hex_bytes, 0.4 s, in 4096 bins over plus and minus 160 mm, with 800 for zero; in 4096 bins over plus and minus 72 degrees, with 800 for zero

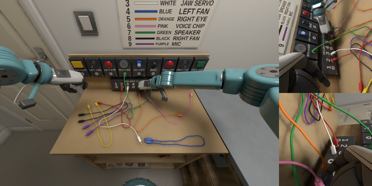R 36 436 468, 7 77 63, -99 1 10, 10, tips 15 28 124, 15 66 125, 6 40 72. L -267 297 313, -24 91 35, -82 0 -57, 11, tips 16 -29 124, 15 -66 126, 6 -43 74. Base. Head 0 46. Camera 493, 0 72 70, 100 0 0

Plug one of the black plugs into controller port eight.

7F57EF72C800800800E408008008008008008007FE80D804800800800800800800E43800800800800800800800800800800800800800800
